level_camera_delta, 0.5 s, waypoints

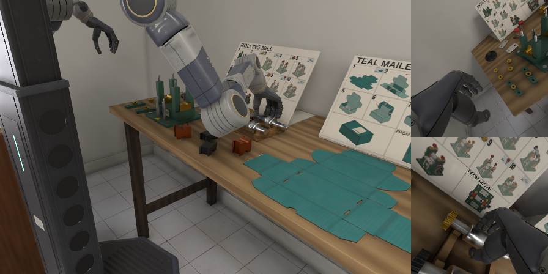R 217 374 1010, 1 100 0, 79 0 61, 47, tips 15 17 125, 21 78 126, 4 78 125, -13 79 122, -28 81 109. L -422 168 1273, 0 100 0, -83 0 -56, 44, tips 15 -17 124, 21 -76 126, 4 -77 126, -13 -77 122, -28 -79 109. Base. Camera 411, 0 41 91, 100 0 0

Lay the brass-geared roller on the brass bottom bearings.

R500500500500500500476t500509500i500493500m500495500r500489500l500490500 L500500500500500500501t500501500i500500500m500501500r500500500l500500500 B500500500
